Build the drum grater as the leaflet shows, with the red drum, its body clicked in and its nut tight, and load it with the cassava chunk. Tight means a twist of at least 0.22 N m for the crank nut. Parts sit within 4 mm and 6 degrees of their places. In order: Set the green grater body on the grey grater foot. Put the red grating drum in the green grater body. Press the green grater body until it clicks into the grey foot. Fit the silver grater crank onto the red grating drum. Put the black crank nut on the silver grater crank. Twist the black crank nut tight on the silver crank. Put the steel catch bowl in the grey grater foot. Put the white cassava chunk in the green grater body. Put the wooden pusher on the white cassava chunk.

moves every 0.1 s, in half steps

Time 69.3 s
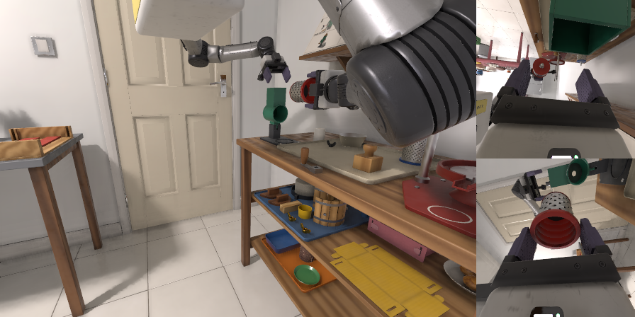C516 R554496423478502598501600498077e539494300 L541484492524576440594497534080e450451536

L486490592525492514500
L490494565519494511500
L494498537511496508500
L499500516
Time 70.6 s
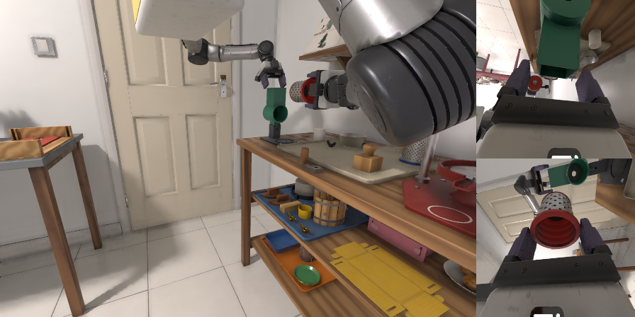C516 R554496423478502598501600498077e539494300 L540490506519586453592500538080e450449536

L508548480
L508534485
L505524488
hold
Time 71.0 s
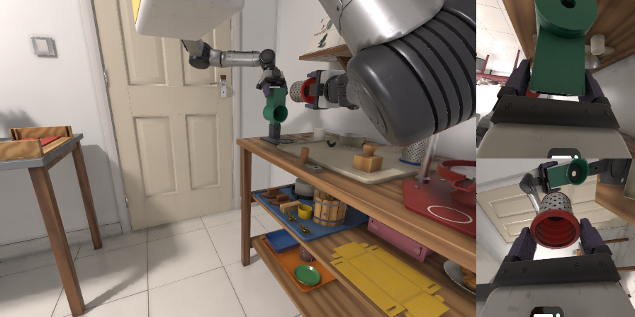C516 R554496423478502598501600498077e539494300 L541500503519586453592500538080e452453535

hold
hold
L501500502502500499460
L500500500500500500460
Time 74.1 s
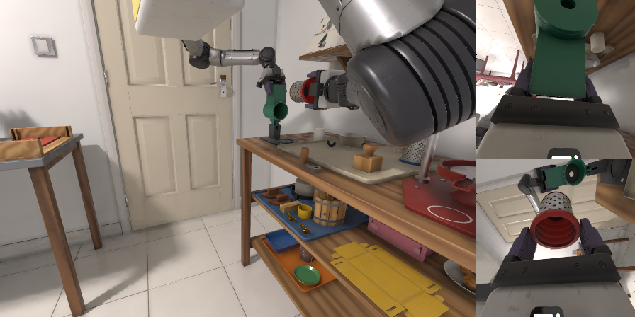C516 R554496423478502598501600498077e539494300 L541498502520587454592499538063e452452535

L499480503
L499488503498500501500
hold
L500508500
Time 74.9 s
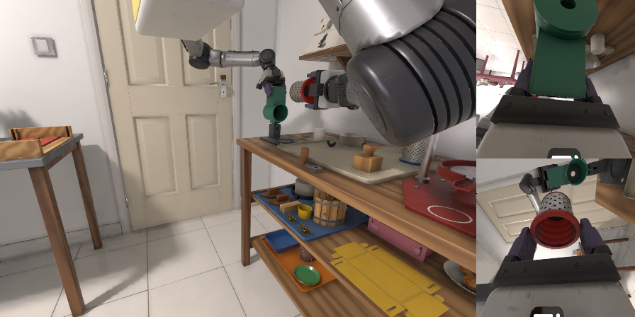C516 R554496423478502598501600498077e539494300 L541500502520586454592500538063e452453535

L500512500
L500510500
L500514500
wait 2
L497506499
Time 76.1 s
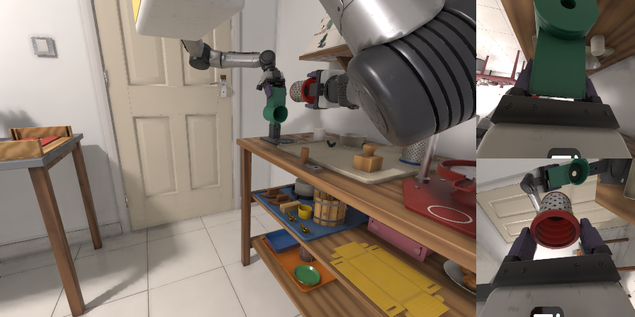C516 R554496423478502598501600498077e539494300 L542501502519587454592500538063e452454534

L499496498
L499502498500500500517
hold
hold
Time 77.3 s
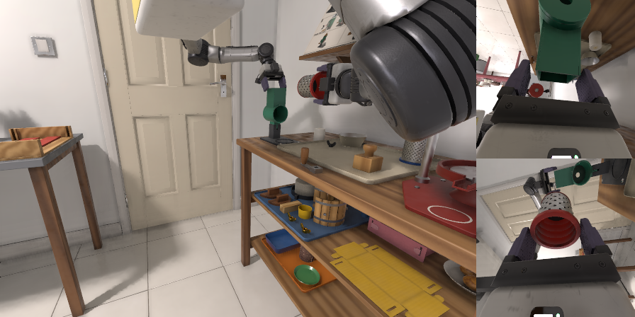C516 R560491413479499598498600501077e537492294 L539491506519587455594498535080e450450536

R566446409502500504500e506448436 L489432487515534490500
R570444411497498504500 L494442443521548485500
R564448419494494501500 L498460403525552483500
R554458428491492500500 L500482384524548486462
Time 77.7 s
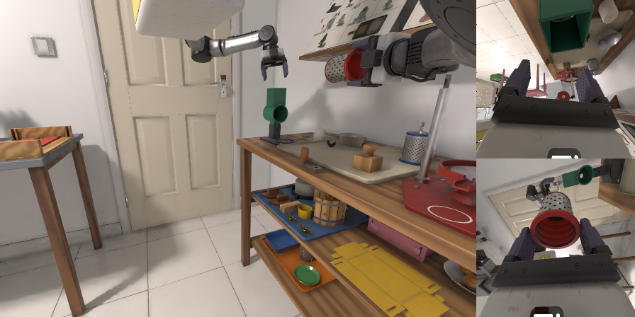C516 R574480395476502597497600497077e540479282 L538480492515592464599484501080e453446537

R539472449494494501500 L501504377521544487500
R524482468496496500500 L502522378520540490500
R509492487 L501536381520538490500
L503548382518536491500e586538461
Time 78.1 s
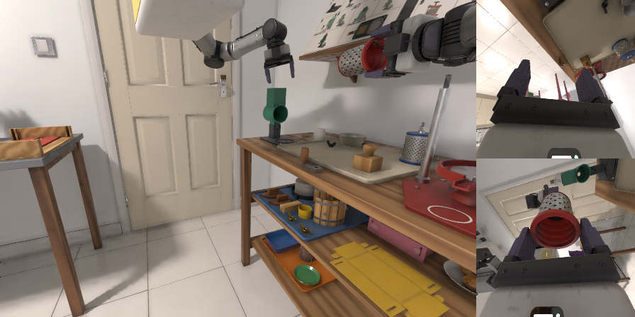C516 R578477389474505596497600494077e543472277 L539485469513595473594480472080e470453532

R500500500 L503558386516534492500
L504564393516532492500
L503570395516532492500
L504574397515532495500
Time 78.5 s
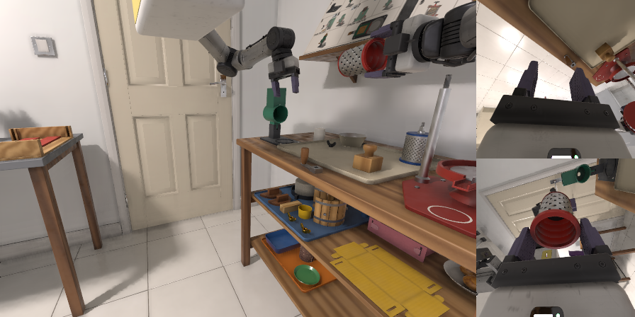C516 R578477389474505596497600494077e543473277 L540501442513598483580480444052e487463520

L505576399515532495500
L506576401517532494500e566540418
L508576400517532494500e565534411
L509572397516534496500e562532404
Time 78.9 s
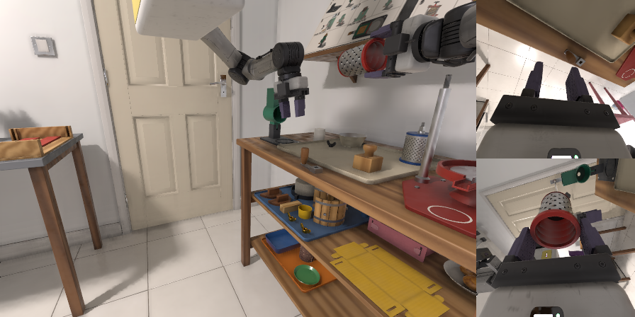C516 R578477389474505596497600494077e543473277 L541518420513599493563486424042e502472502

L510566394516536496500e559526394
L513560393518538496500e556520389
L513550397518538496500e550512390
L512538407513534496500e541506399
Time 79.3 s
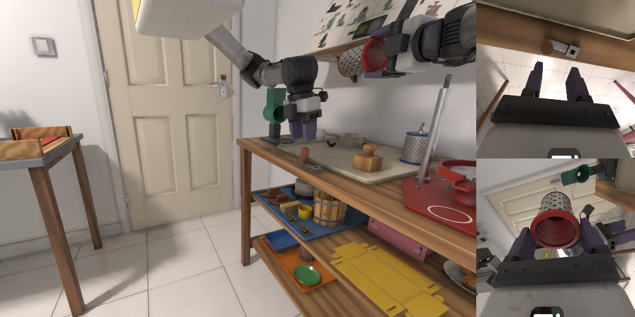C516 R578477389474505596497600494077e543473277 L544529400515599501542495409042e515477478

L510522430510524497500
L506512459506516499500
L504506480
L501502493502502499500
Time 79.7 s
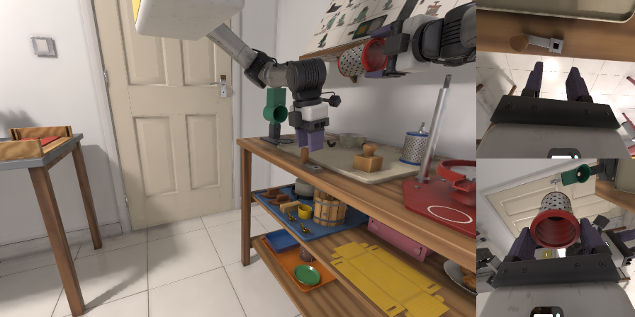C516 R578477388474505596497600494077e543473277 L545533389516599504530499404042e519477466

hold
L500500500
hold
hold
L509508504498502501500
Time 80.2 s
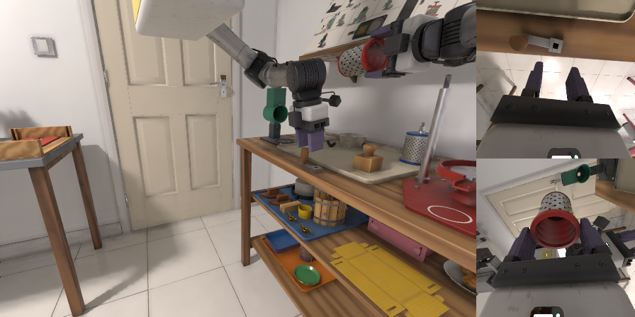C516 R578477389474505596497600494077e543473277 L545533389517598505530500404042e519477465

L517520507
L526536512500504500500
L531550513
L527554509500504500500
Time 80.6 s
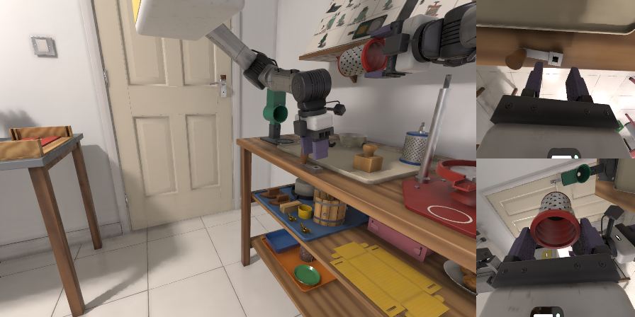C516 R578477389474505596497600494077e543473277 L551540391516599504527500404042e518479465

L516548505e495506489
L508534503
L505522502
hold
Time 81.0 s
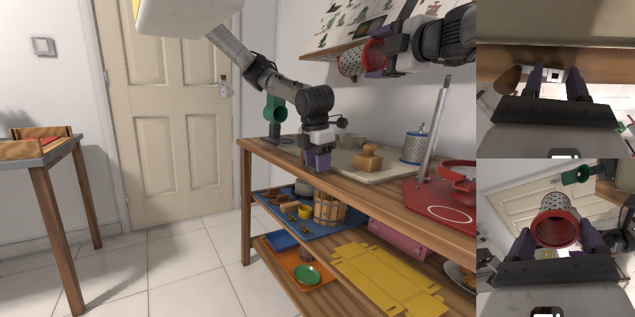C516 R578477389474505596497600494077e543472277 L553548392516599504526500403042e517480463

L500502500
hold
L500500500500500500460
L500500500500500500460
L500500500500500500460
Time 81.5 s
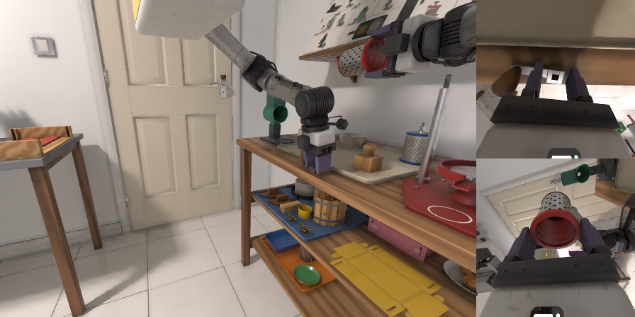C516 R578477389474505596497600494077e543472277 L553549392516599504526500403042e517480463

hold
L502500499500500500468
hold
L500496500
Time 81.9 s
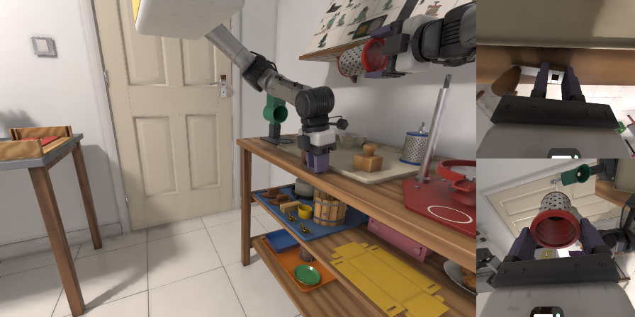C516 R578477389474505596497600494077e543472277 L553549392516599504526500403025e517480463

L500482500
L500466500
L501460502
L501464502
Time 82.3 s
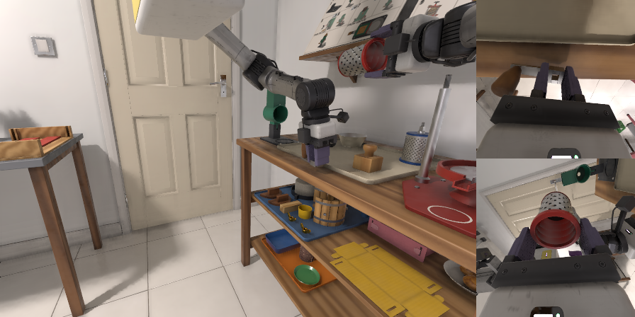C516 R578477389474505596497600494077e543472277 L553543392517599504526499403025e518478465

L500480500
L500494500
hold
hold
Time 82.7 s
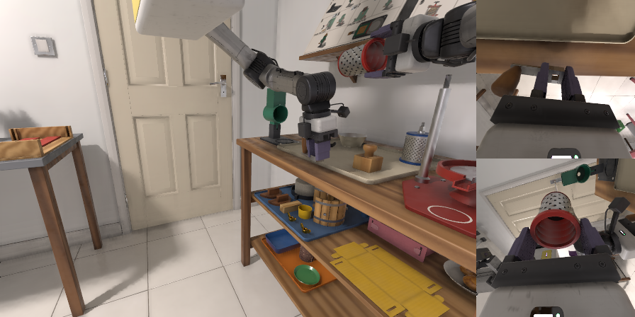C516 R578477388474505596497600494077e543472277 L553540392516599504526500403025e518478465

R499492516505502502500 L484492504498496505500
R499486538508502503500 L462480510496490515500
R496480572513500504500 L431466523492480529500e485506541
R490478597517500507500 L409454532485474541500e471512559
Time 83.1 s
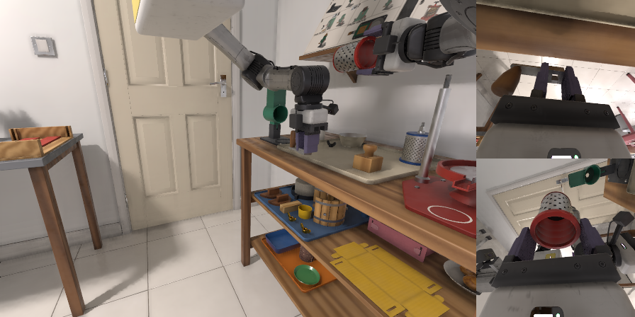C516 R577474399474498597494600501077e545478284 L542535395501600500536499407025e516479470

R484494611517498507500 L395448541477472547500e449520577
R479516614516498505500 L392448548469470549500e429526591
R475542606513498503500 L395454557462470546500e405526606
R473564598509496500500 L403458569456472538500e382520617
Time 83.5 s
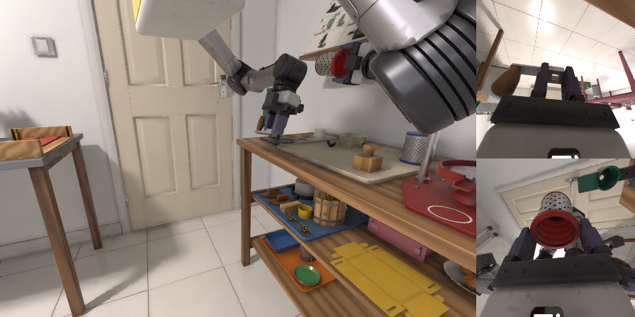C516 R573477420473488596491599510077e548492304 L522525404474594477555494416025e501484489

R472578588504496498500 L418464581452472529500e362504621
R471588581501496497500 L430472593450472521500e345490620
R472594574498496496500 L446480603452474511500e339472608
R471598572496494496500 L461486609453474501500e343456592
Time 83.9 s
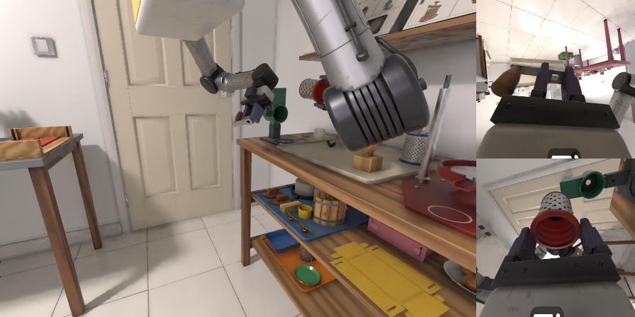C516 R567496438470487594492599512077e542502323 L507519423470574440572476434025e469482514

R471596572493494495500 L475490615459476494500e355444573
R473592572492494493500 L486494619463476489500
R471578572490492494500 L495498619467478483500
R470564573489492492500e506500571 L502502620471480479500
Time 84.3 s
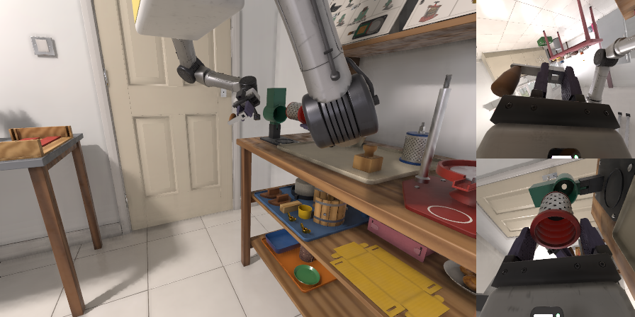C516 R561515454464494593496600506077e540505340 L503517449488555417578454458025e441469527

R473536567492494493500 L512502622475480477500
R478512558 L518502621479480475500
R481502547497500499500 L522504619481480471500
R485500537 L524506620482482469500
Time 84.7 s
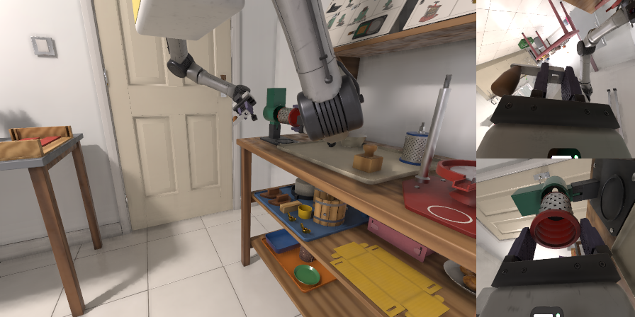C516 R555521468461499592500600501077e540505352 L506518476510540409572434479025e429463529

R493498521 L529506620486482467500
R497498508 L535506619487482466500
L540508616490482462500
R500500500 L545508616492480457500
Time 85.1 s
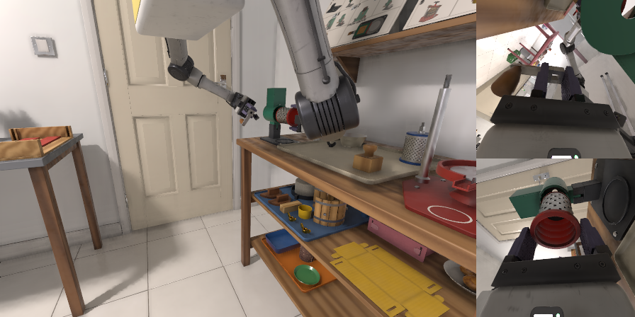C516 R554520470461499592500600501077e540505354 L514519506535524409550414497025e429467527

L549506616495478453500
L554504612499478449500e563562466
L553504597500478446500e577562461
L549508571500482451500
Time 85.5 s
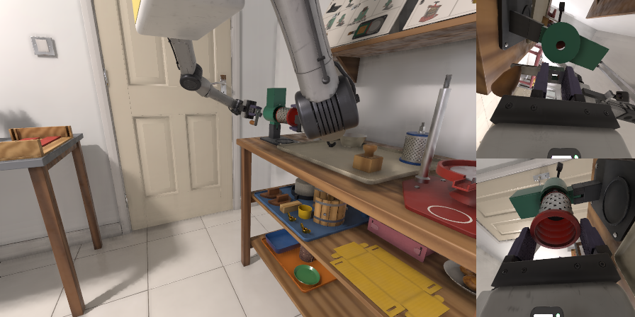C516 R554520471461499592500600501077e540505355 L524520529555505417514401503025e442478521

L544506538503494465500
L538502508504508480500
L529500481503510492500
L521498465501504497500
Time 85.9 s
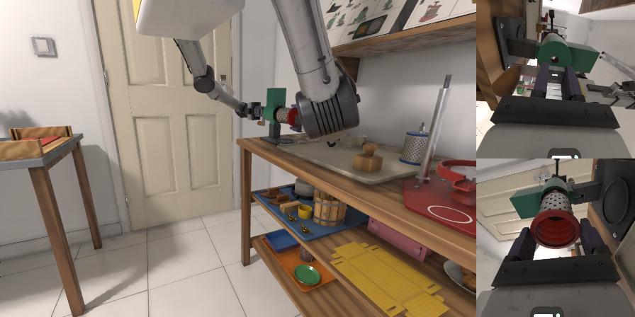C516 R554520471461499592500600501077e540505355 L531520530553499415500400501025e457481518

L511500472
L504500489
L504500498
hold
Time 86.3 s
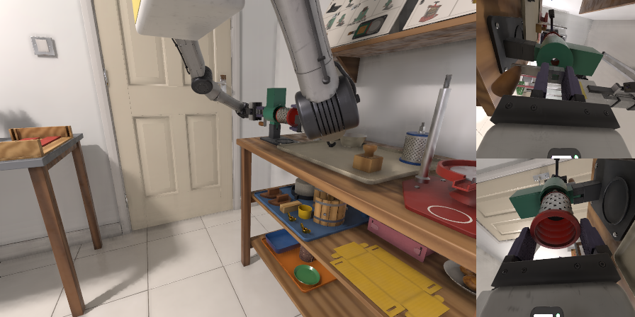C516 R554520471461499592500600501077e540505355 L532520528554499416500400501025e455482517

hold
hold
hold
hold
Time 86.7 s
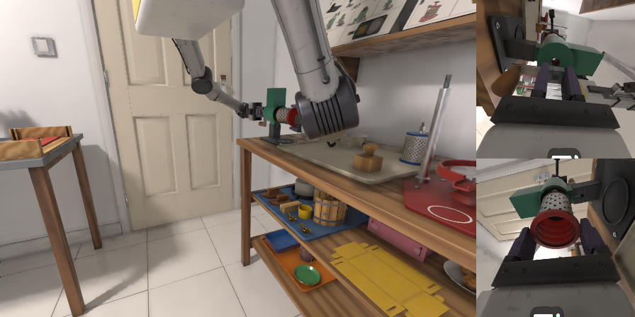C516 R554520471461499592500600501077e540505355 L532520527554499416500400501025e455482517

R497498508
R493496517503500501500
R490496525
R489496528
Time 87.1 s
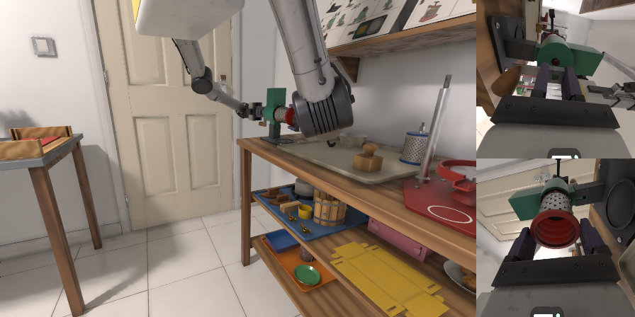C516 R552520474461498592499600502077e539505358 L532520527554499416500400501025e455482517

R489498532
R487500536
R481498543
R479498548
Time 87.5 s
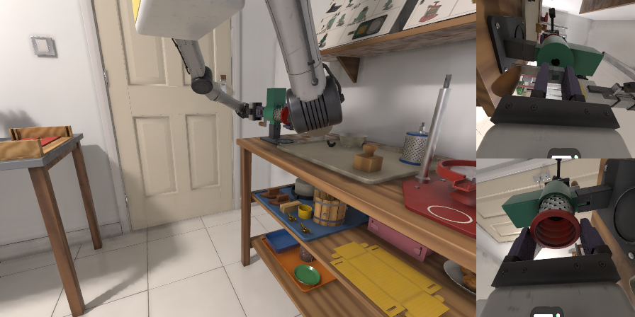C516 R549520483461498592500600502077e537504365 L532520527554499416500400501025e455482517

R480498550
R481500547
R485500537
R489498528e499492525
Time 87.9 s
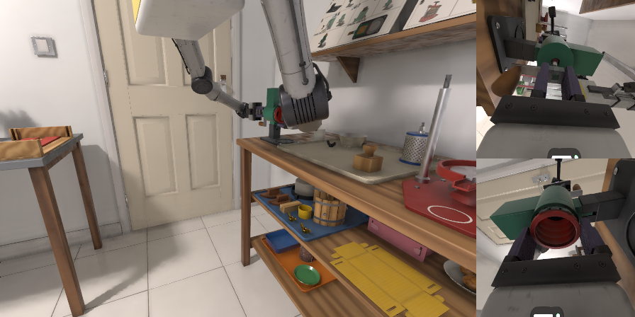C516 R545520492461498592500600502077e535502375 L532520527553499416500400501025e455482517

R492498520e502492517
R494500514
hold
hold
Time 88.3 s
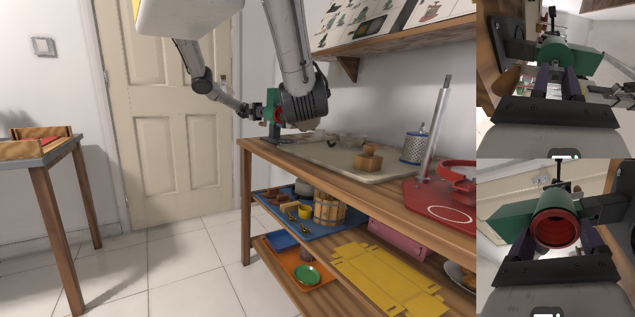C516 R544520494462498592500600502077e535501377 L532520527553499416500400502025e455482517

L499498503
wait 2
L501498497499500507500
L504498491496500513500
L506498486496500513500
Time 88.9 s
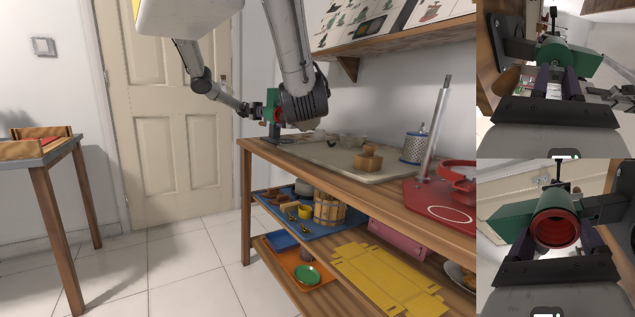C516 R544520494462498592500600502077e535501377 L533520526554500416505400503025e454482517

L507498483497500508500
L505498484
L505498484
L507498483
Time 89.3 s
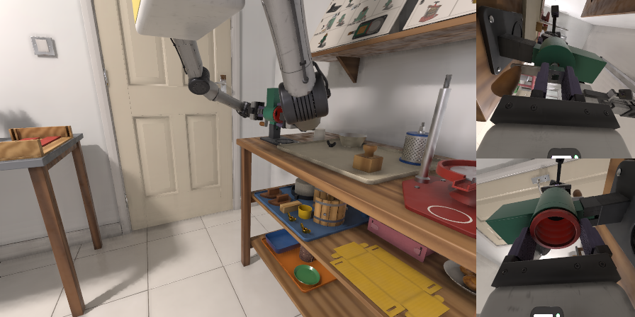C516 R544520494462498592500600502077e535501377 L534520522553501415509400504025e452483517

L508500485
L506500486
L505500488
L504498489
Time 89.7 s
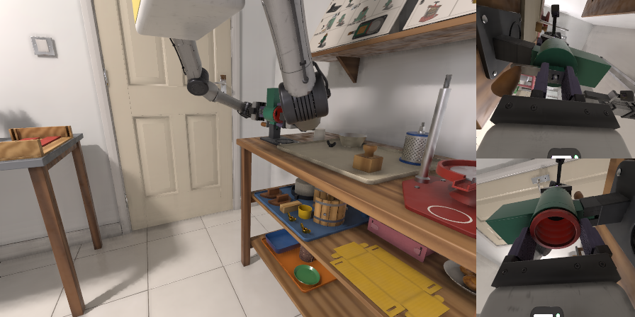C516 R544520494462498592500600502077e535501377 L536520519553501415509400504025e451484516

L504498491
hold
L501500497
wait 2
R498498505500500500517 L501500497500502500519
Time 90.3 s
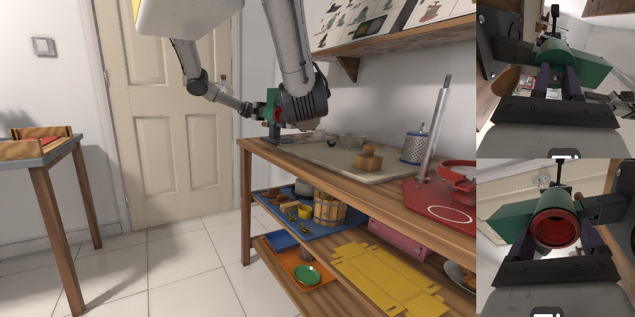C516 R544520494462498592500600502077e535501377 L536520518554501416509400504025e450484516

hold
hold
hold
L502500499
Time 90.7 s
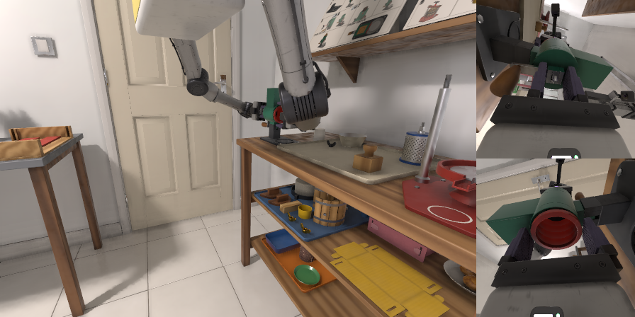C516 R544520494461498592500600502090e535501377 L536520517553501415509400504036e451484516

hold
hold
hold
R503502492 L496500509
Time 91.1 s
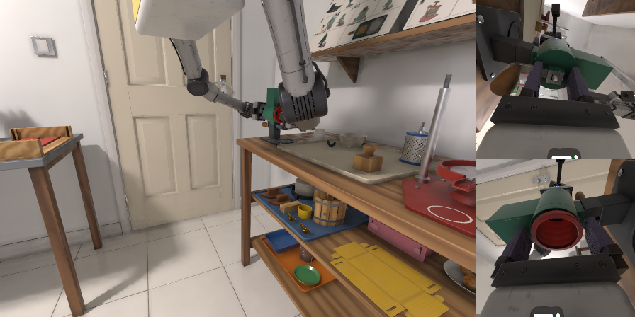C516 R544520495462498592500600502094e535501378 L536520517553501415509400504044e451484515

R509502478 L485498523
R516498452502504499500 L470498538504504498500
R522494424504508496500 L454496550513512494500e507474523
R519490403508512494500 L439494535528522488500e484464530
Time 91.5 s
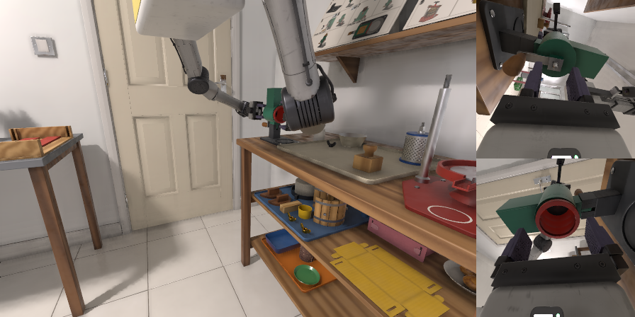C516 R547519485464498593501600503094e535504367 L530520525550504413507400500044e451481518

R511484392509514491500 L431490505546528488500
R498482389507512492500 L434490466555528488516
R493482392506510495500e479512387 L443492435556524487500
R495484395505506497500e481504395 L459492413554520487500
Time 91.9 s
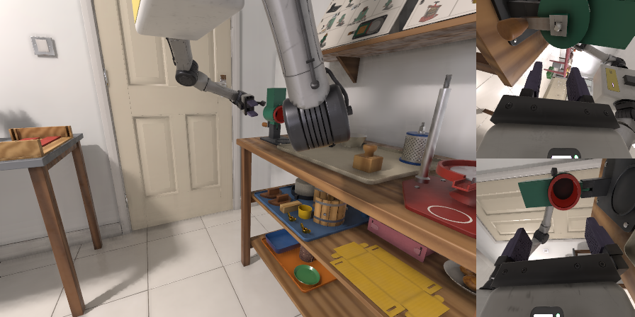C516 R548516464472495596507600507094e531509341 L518518522535529411496406467044e434472524

R497484392503502501500e484496392 L478494397554518487500
R497484387499500503500 L496500386551514486500
R500480384496498506500 L514508381546508486500
R503476389495494507500 L528512383543504487500
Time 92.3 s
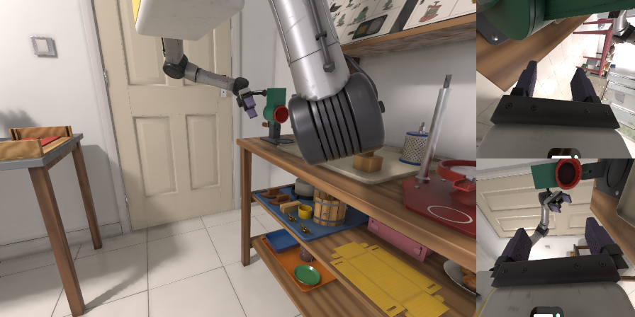C516 R548512437474495596505600507094e529506317 L515518496530562428481430431060e423464526

R503476404493492508500 L545516388541502488500
R505478426495492507500 L557518395538498487500
R504484451496494506500 L566520404536494491500
R504490471 L573524410535492494500
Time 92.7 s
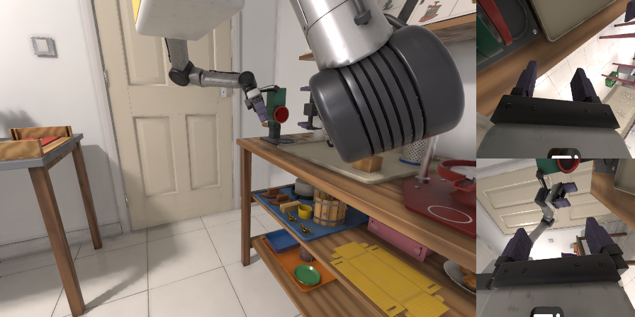C516 R549507420469498595500600502094e531499302 L526522473535578449477454414060e433475522

R503496487 L582526419533488495500
L588528427534486496500
L595530435535482498500
L603530446535478503500
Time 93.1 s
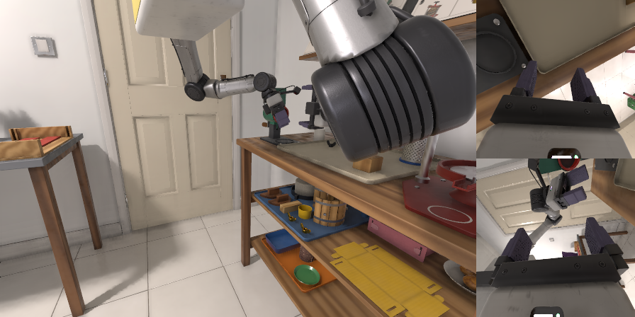C516 R549507419469498595500600502094e530499301 L543527458541586470484475405060e455492507

R500500500 L609530459535474507500
L613526475535470512500
L613520497528464520500
L610512519515460526500
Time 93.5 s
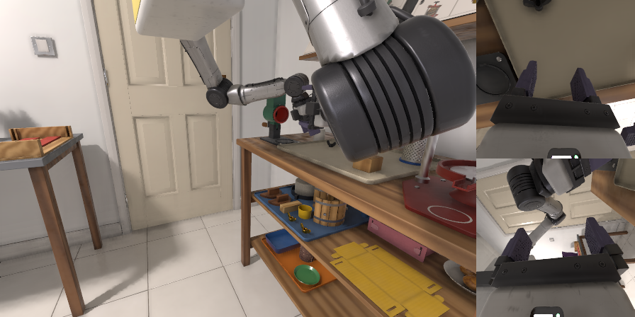C516 R549507419469498595500600502094e530499301 L567533450538593501505499400060e482497488

L593500538499460530500
L571492547488464526500
L544492543488474520500
L523494529492484511500
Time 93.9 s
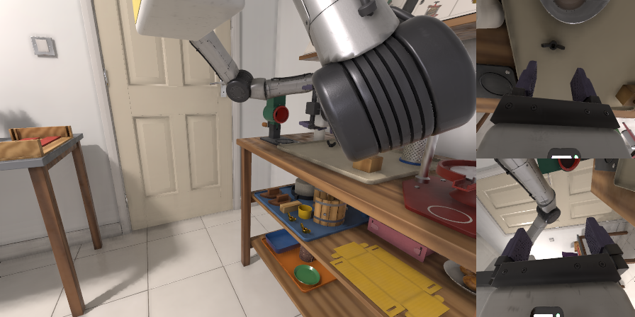C516 R549507419469498595500600502094e530499301 L586533458516599506533501406060e501490480

L510496515496490504500
hold
L501500502
hold
hold
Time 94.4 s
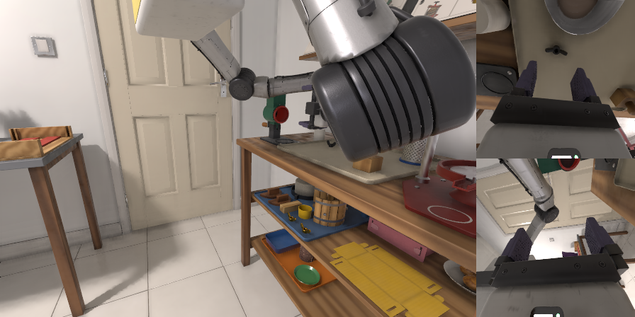C516 R549507419469498595500600502094e530499301 L587532460514599505538499407060e502488480

L509516504497500508500
L517534507495500516500
L521550507494500519500
L518562504495500516500
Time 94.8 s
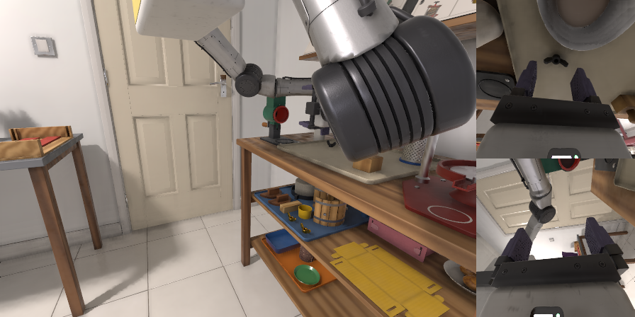C516 R549507419469498595500600502094e530499301 L590539462504600502538500407060e508485475

L508554503496500509500
L501536502499500503500
L499516503
hold
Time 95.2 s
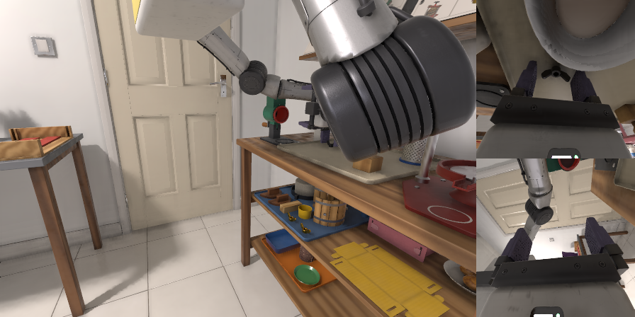C516 R549507419469498595500600502094e530499301 L591547462500600500538500407060e512483471

L500500500
L500502500500500500460
L500500500500500500460
L500498500500500500460
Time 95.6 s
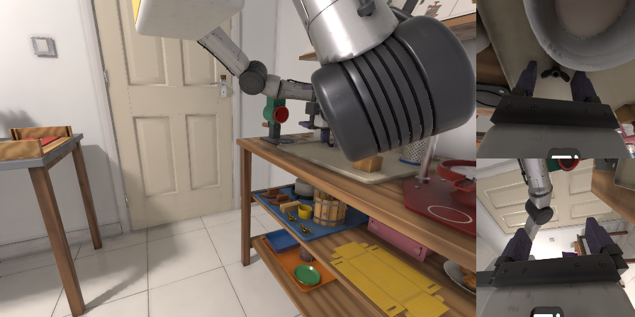C516 R549507419469498595500600502094e530499301 L591547462500600500538500407058e512483470

hold
L500502500500500500460
L500502500500500500490
L500500500500500500490
L500500500500500500490
